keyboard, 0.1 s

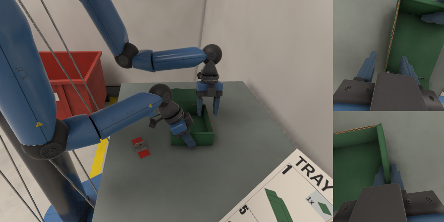R 103 523 503, 51 86 -3, 3 -5 -100, 14. L 178 481 628, 4 96 -26, -100 3 -4, 54. Base. Camera 544, 2 61 79, 100 -3 0

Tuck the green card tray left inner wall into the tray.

R> r2 x3 L> a1 r11 w5 q2 j1 z16
